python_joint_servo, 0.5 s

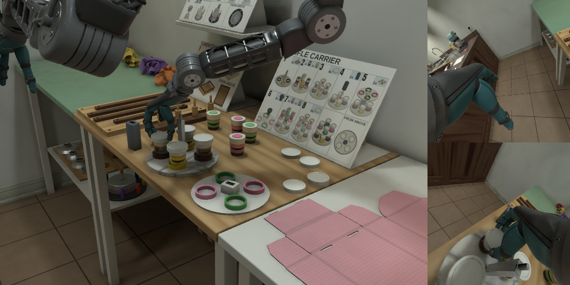R joints 0 18 -35 83 -14 -47 53, 454 -155 84, -1 0 -100, 100 -9 -1, 50, tips 15 14 124, 24 79 125, 6 80 125, -10 42 56. L joints 28 15 -32 82 9 -66 31, 632 148 282, 0 0 -100, -100 0 0, 96, tips 15 12 123, 21 -106 124, 4 -106 125, -13 -107 122. Torso joints 768. Base. Camera -246 750 551, 46 -79 -40, -87 -50 -1
right.servo_j([0.007, 0.308, -0.617, 1.454, -0.253, -0.824, 0.921])
right.gripper.move(0.050)
right.move_thumb(0.015, 0.014, 0.124)
right.move_index(0.024, 0.079, 0.125)
right.move_middle(0.006, 0.080, 0.125)
right.move_ring(-0.010, 0.042, 0.056)
left.servo_j([0.488, 0.266, -0.561, 1.425, 0.149, -1.153, 0.540])
left.gripper.move(0.096)
left.move_thumb(0.015, 0.012, 0.123)
left.move_index(0.021, -0.106, 0.124)
left.move_middle(0.004, -0.106, 0.125)
left.move_ring(-0.013, -0.107, 0.122)
torso.move(0.768)
base.move(0.000, 0.000, 0.000)

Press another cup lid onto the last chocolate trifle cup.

right.servo_j([0.007, 0.294, -0.617, 1.412, -0.273, -0.792, 0.935])
right.gripper.move(0.035)
right.move_thumb(0.017, 0.041, 0.119)
right.move_index(0.023, 0.065, 0.123)
right.move_middle(0.006, 0.067, 0.122)
left.servo_j([0.487, 0.267, -0.560, 1.427, 0.150, -1.154, 0.539])
